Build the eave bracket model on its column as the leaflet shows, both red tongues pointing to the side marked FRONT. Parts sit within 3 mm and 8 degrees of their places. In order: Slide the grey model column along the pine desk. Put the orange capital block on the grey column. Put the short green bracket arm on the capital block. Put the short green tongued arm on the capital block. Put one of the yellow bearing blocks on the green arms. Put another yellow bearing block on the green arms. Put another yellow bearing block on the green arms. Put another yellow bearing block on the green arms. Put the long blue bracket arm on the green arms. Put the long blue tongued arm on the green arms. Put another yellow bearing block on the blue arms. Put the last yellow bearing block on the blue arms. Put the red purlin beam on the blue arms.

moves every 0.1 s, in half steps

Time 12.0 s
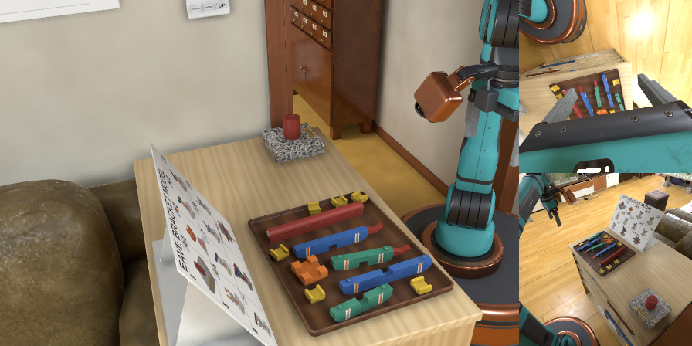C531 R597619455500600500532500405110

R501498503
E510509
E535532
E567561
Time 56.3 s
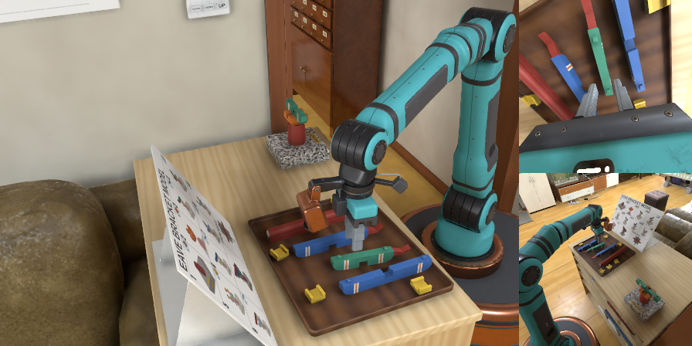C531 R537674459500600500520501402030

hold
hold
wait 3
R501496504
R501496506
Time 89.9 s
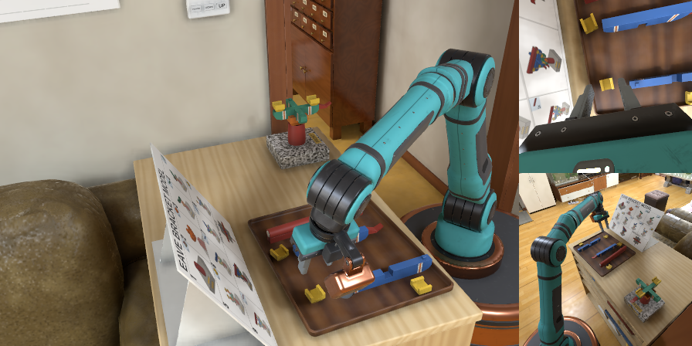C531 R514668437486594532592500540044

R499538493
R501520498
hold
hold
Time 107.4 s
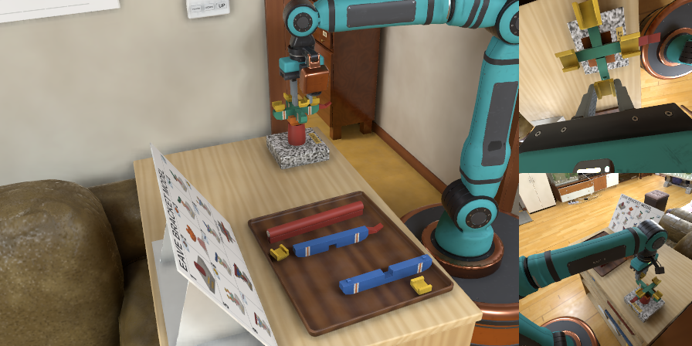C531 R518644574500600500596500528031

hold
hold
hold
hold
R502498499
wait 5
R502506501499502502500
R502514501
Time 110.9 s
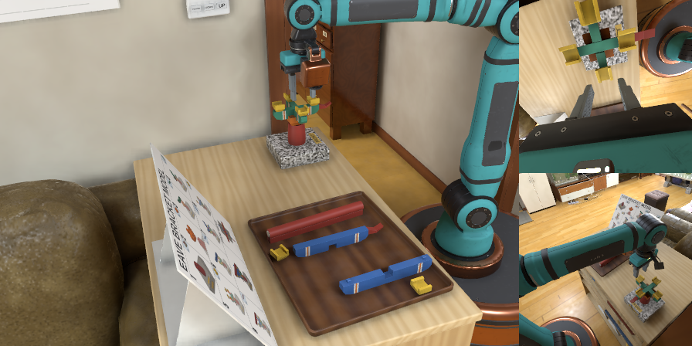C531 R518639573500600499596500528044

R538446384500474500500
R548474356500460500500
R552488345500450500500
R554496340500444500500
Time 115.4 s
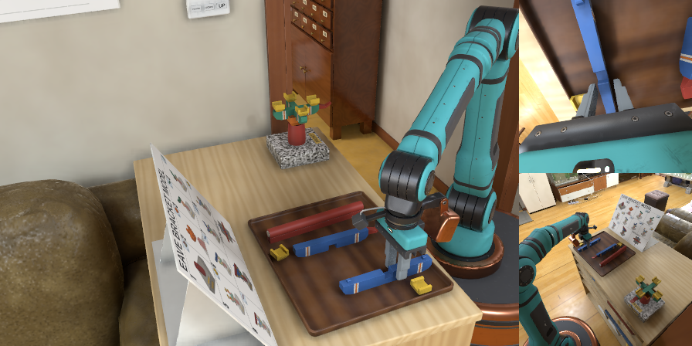C531 R558686449500600500466500594030

hold
hold
R501498503500500500479
hold
hold
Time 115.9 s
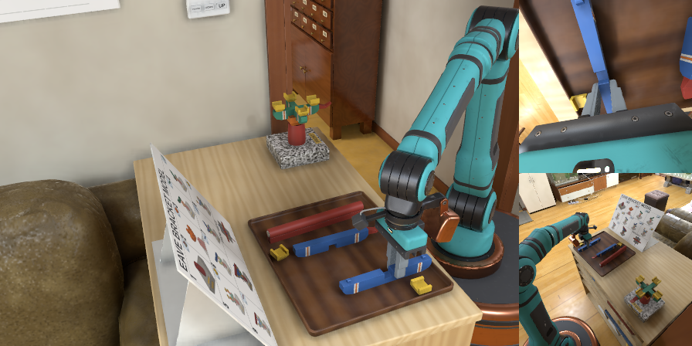C531 R558686449500600500466500594018

hold
R501484503
R501458503
R500422506500502500500
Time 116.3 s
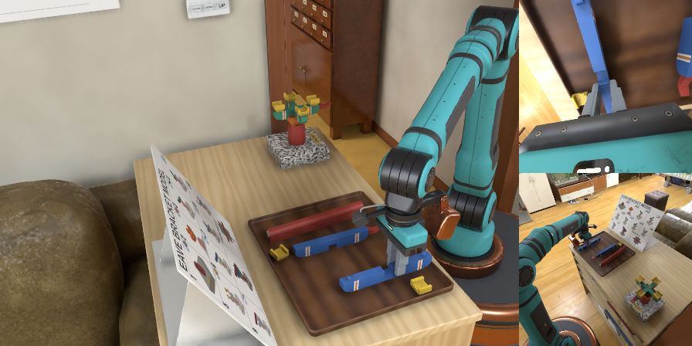C531 R557683449500600500466500594018

R497390514500506500500
R489372536500516500500
R481366565500528500500
R472374594500540500500
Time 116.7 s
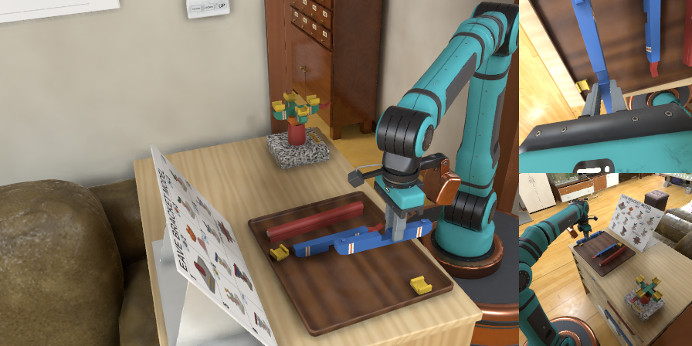C531 R556665454500600500473500596018

R465390617500548500500
R461406633500554500500
R458422644500560500500
R455434650502564500500
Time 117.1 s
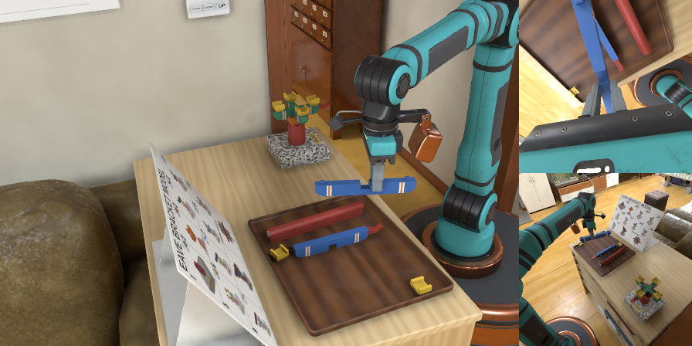C531 R550649474501600499503501600018

R452444653502566502500
R453452657502566502500
R451458660502568502500
R453466660502568499500
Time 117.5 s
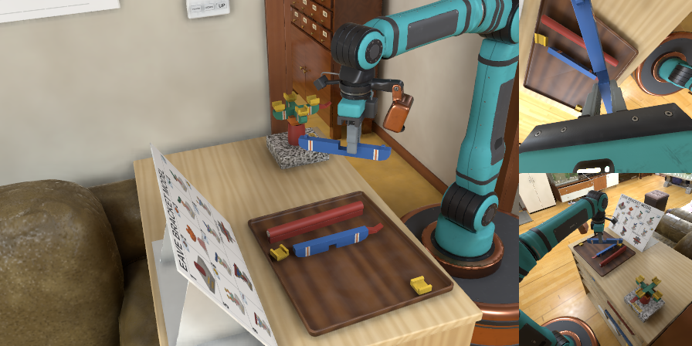C531 R540639503500600499544500590018

R452472660502568499500
R450476661503568501500
R450480663501566502500
R450484663501564502500
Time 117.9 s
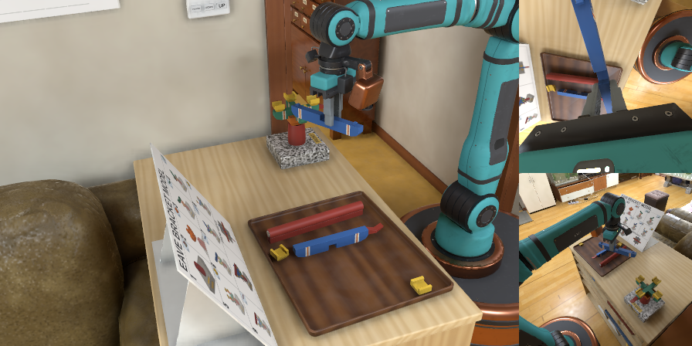C531 R532636529501600499575500566018

R450488663501560501500
R451490663503558500500
R451496662504554501500
R454500655503544502500
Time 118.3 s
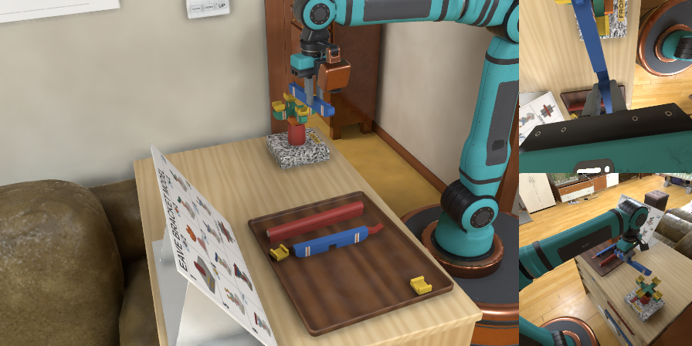C531 R524634556501600499592500539018

R457504645504532502500
R462508627502518501500
R467512605502510501500
R475514580
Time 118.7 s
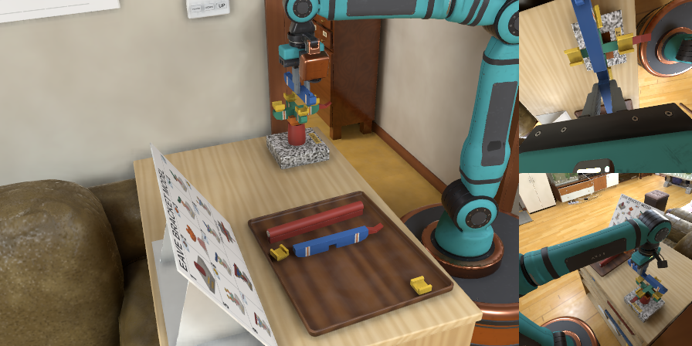C531 R517636576500600499596500528018

R484516556
R491514533
hold
hold
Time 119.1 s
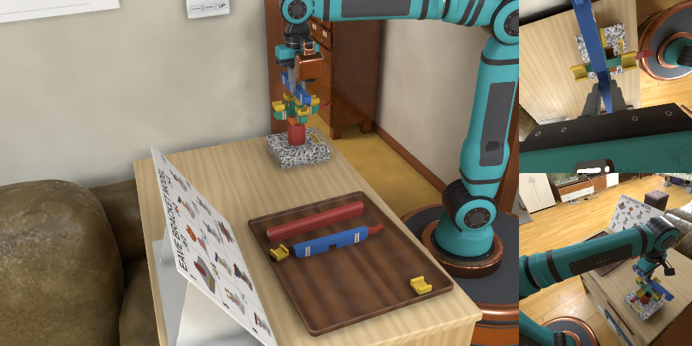C531 R515638582500600500596500527018

hold
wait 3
R503498497
hold
hold
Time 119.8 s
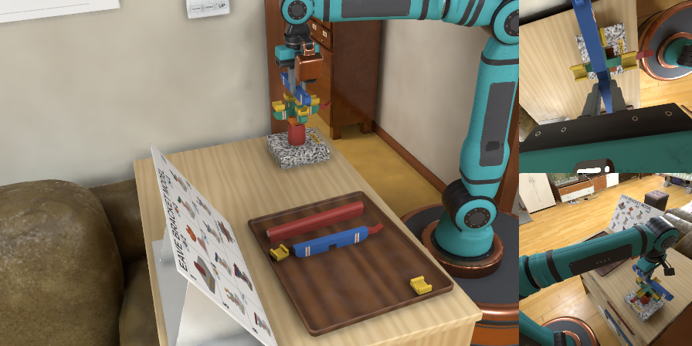C531 R515638581500600500596500527018

hold
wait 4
R504506501
R504516501
R504522499
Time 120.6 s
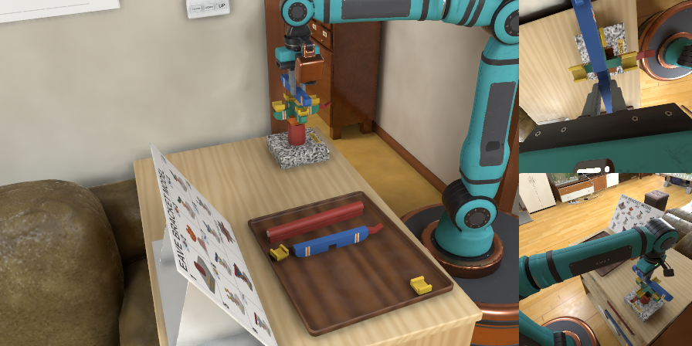C531 R516640582500600500596500527018

R502522499
R502518499
R502516501
R502514501
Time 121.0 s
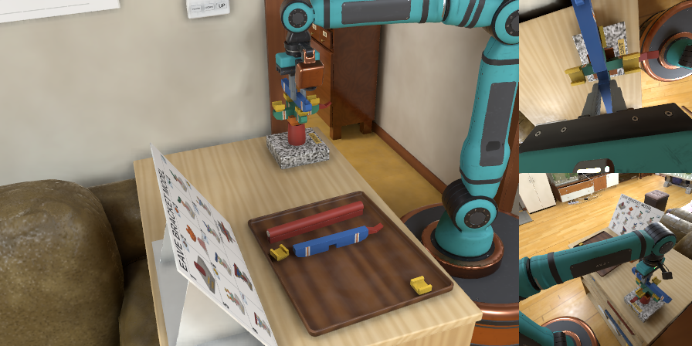C531 R516644581500600500596500527018

R502510501
R502508499
R502504499
hold
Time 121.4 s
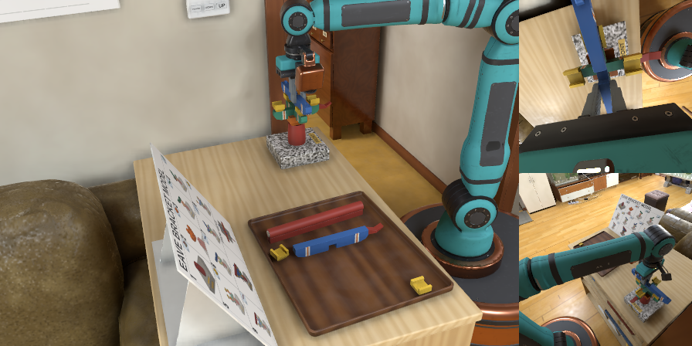C531 R516645581500600500596500527018

hold
hold
R502498501500500500513
hold
hold
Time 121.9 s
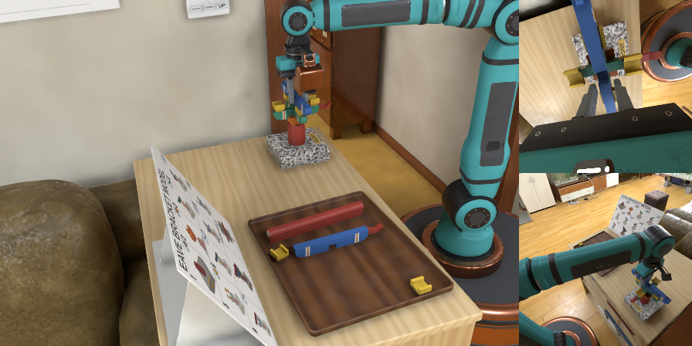C531 R516646581500600500596500527031

hold
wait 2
R502474499
R503450497
R504428478
